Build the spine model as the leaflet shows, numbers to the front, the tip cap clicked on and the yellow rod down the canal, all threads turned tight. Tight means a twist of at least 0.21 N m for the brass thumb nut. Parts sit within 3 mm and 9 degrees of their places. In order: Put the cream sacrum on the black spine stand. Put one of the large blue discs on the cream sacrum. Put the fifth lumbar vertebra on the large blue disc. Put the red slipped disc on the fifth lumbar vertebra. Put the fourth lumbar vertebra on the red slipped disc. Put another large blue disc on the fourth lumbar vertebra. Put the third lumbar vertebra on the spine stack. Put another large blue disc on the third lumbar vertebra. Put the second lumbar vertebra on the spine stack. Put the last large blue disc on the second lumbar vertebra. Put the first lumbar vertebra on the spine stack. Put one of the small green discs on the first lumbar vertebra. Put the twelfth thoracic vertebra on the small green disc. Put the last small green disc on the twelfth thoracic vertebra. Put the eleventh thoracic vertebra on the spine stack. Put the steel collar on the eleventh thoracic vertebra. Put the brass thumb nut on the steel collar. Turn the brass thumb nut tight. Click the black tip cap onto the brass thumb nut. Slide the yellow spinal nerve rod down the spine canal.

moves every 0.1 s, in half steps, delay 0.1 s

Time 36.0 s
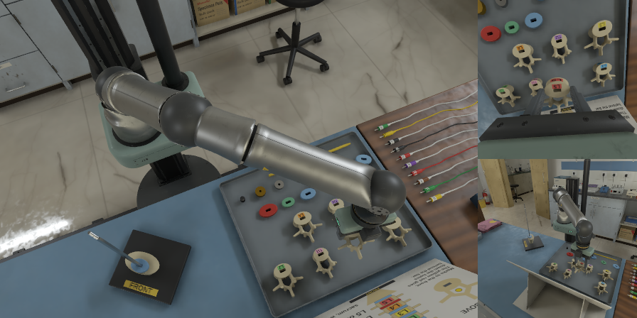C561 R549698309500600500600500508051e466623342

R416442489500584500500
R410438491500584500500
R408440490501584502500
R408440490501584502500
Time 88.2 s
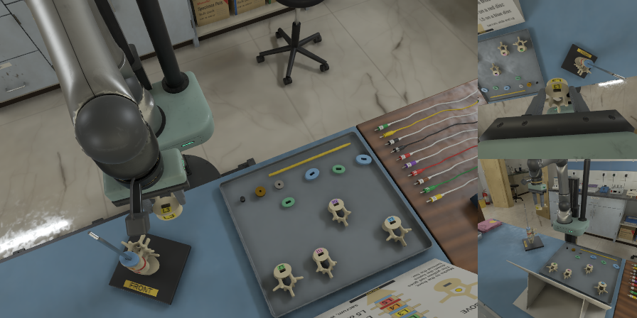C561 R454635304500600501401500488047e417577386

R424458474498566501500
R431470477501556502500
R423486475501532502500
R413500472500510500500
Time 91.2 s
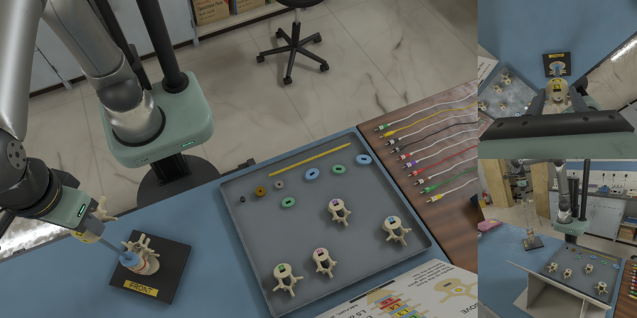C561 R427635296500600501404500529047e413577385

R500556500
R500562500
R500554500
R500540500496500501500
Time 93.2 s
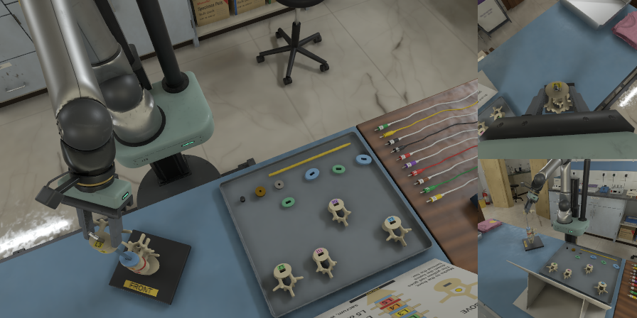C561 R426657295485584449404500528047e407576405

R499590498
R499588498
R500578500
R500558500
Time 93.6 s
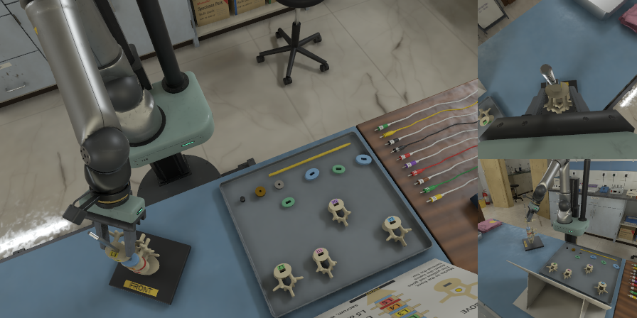C561 R426676295485585449404500528047e411576395

R499538498
R499518498
R500506500
hold
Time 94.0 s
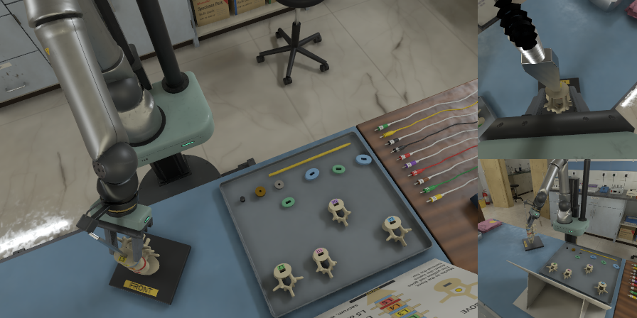C561 R426683295485585449404500528047e413576392

hold
R499500498500500500517
hold
hold
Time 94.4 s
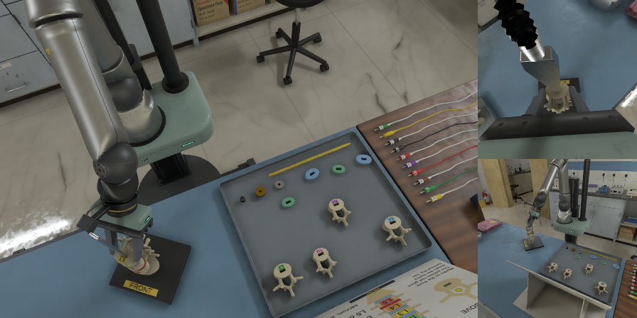C561 R426683295485585449404500528062e413576392

hold
R502488511
R509468528
R514450542
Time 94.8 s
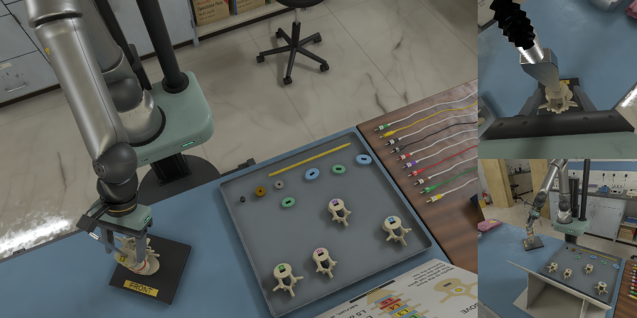C561 R427681297485585449404500528064e411576396

R520442547
R540446534503498501500
R566454508504490499500
R583474494504484499500
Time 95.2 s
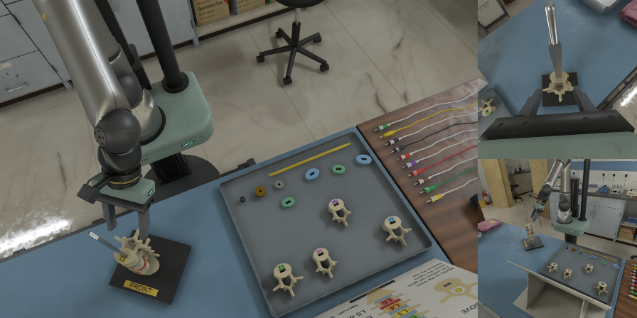C561 R434669305486585449404500526064e408576406

R584496506504482499500
R581518523504480499500
R579532538504480499500
R582538546506480498500
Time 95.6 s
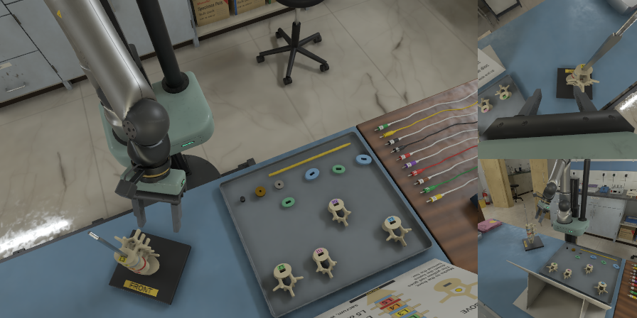C561 R452669308493587451401499512064e411576401

R582540550506480498500
R581542552504480499500
R582542550504480499500
R582542550506480501500
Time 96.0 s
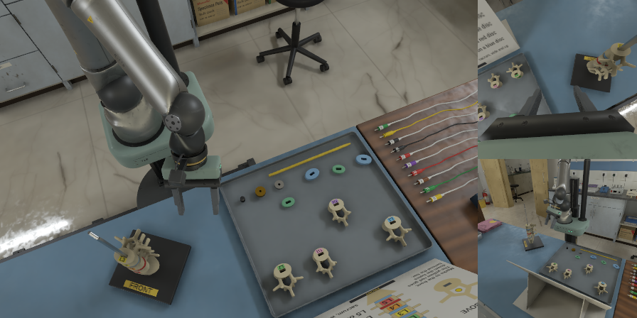C561 R471678319501588453400500497064e416576396

R582542550506480501500
R582540553504480499500
R581540552504480499500
R581542552504480499500
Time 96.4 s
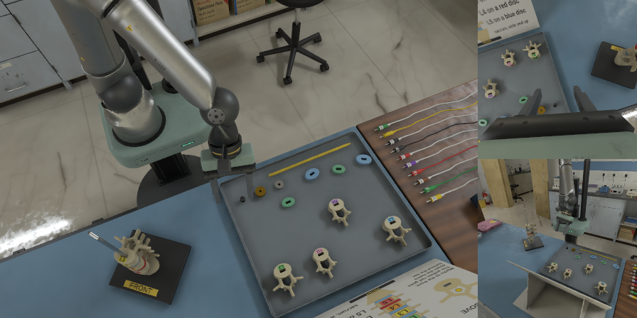C561 R487686329506590457401499484064e422577390

R582542550506480501500
R581540552506480501500
R581540552506482501500
R581542552506482501500
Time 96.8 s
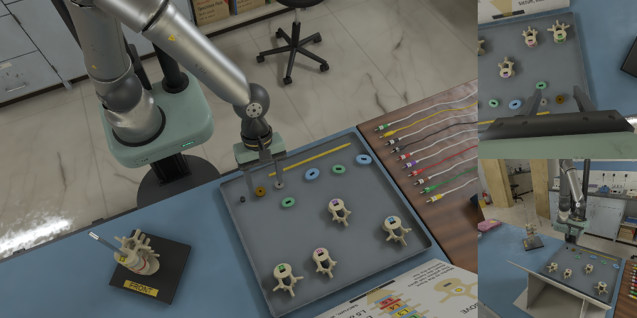C561 R507697341512592462406499467064e438583381

R581542552506480501500
R581540552504480499500
R579540553503480501500
R570536547504482502500
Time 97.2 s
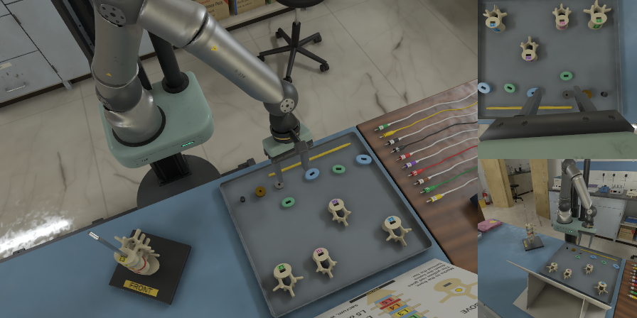C561 R526706353516593468411500454064e453590377

R556528537503486501500
R536518521502492499500
R516508509502496499500
hold
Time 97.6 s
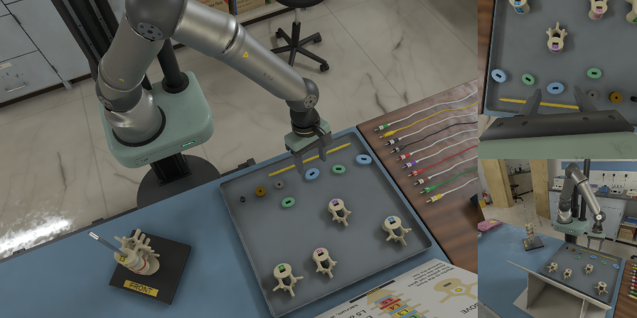C561 R537712360518594471416500446064e460595376

R500498500500500500500
R500500500
hold
hold
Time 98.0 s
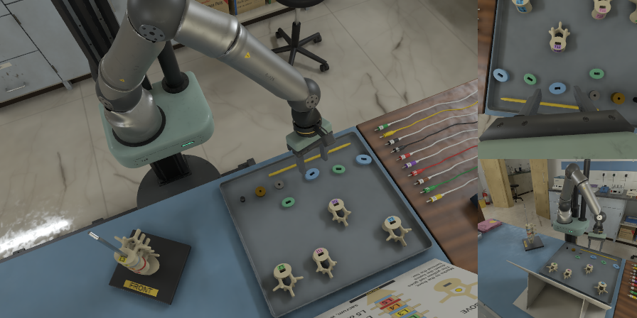C561 R537712360518594471416500446064e460595376

R501512497488500493496
R502524496479500487500
R504528499477500484500
R504526495477500484500
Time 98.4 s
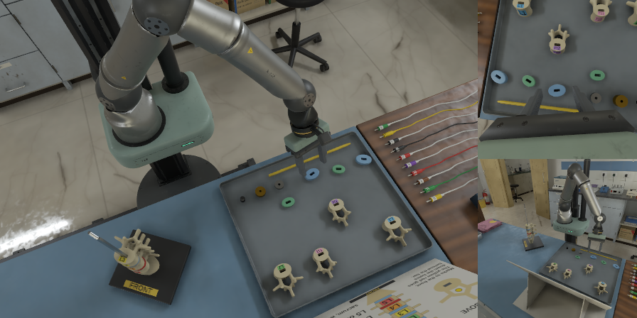C561 R537715359524589462416499446060e464595384

R503526498478500486500
R503526498479500487500
R504526495485500488500
R505524497490500492500
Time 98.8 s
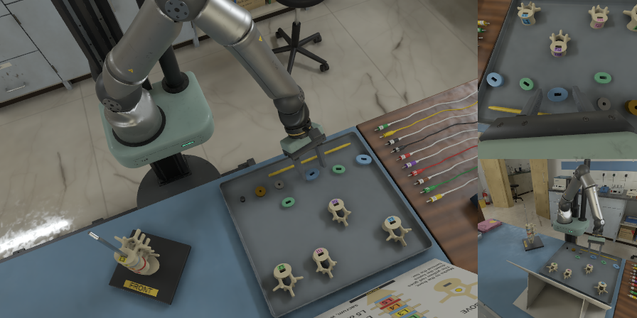C561 R538721359533580449416500446060e471599393

R502514499495500496500
hold
hold
hold
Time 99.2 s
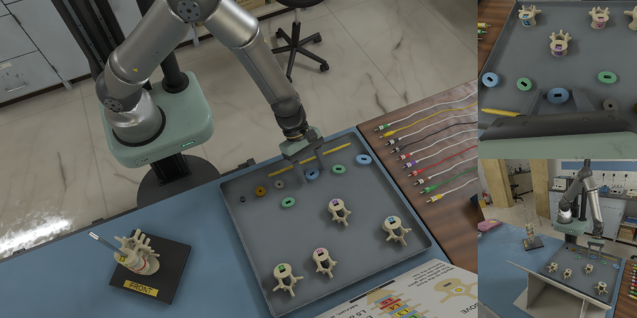C561 R538724358535577446416500446060e473600393

R500500500500500500460
R500500500500500500460
R500500500500500500460
R500500500500500500490
